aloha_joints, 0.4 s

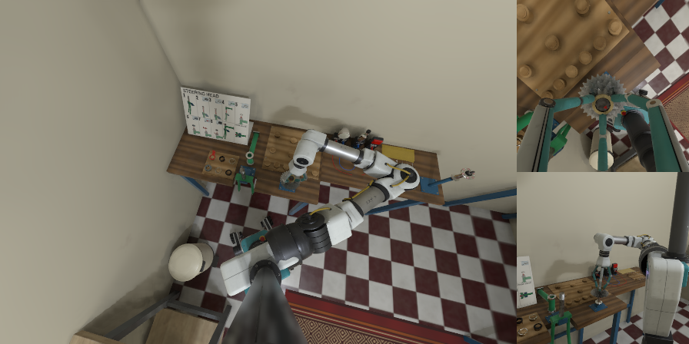R joints 41 89 -31 134 -88 93 65, 312 -317 898, 0 0 -100, -94 34 0, 37, tips 0 -25 198, 21 12 199, -22 12 199. Torso joints 284. Base. Camera 107 -33 1782, 33 -14 -93, -41 -91 0
[0.708, 1.561, -0.545, 2.347, -1.532, 1.626, 1.128, 0.21, 0.000, -0.025, 0.198, 0.021, 0.012, 0.199, -0.022, 0.012, 0.199, 0.284, 0.000, 0.000, 0.000]

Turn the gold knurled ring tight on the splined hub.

[0.701, 1.551, -0.531, 2.347, -1.535, 1.638, 2.229, 0.13, 0.000, -0.009, 0.194, -0.001, 0.002, 0.192, -0.001, -0.001, 0.192, 0.284, 0.000, 0.000, 0.000]
